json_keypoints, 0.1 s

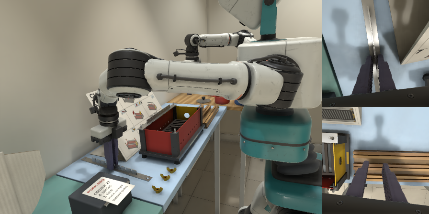R 425 -294 1020, 7 -1 -100, -10 -100 0, 30. L 555 234 867, 10 -1 -99, -8 -100 0, 12. Base. Camera 58 763 1279, 45 -85 -29, -89 -44 -8
{"right": {"points": [416.8, -292.7, 1139.8, 427.4, -268.5, 1020.1, 422.6, -318.7, 1020.1]}, "left": {"points": [542.1, 234.6, 986.2, 553.2, 217.7, 866.8, 555.8, 249.6, 866.8]}, "base": [0.0, 0.0, 0.000]}

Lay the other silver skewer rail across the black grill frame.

{"left": {"points": [541.8, 234.3, 986.1, 553.6, 223.4, 866.8, 555.2, 243.3, 866.8]}, "base": [0.0, 0.1, 0.000]}
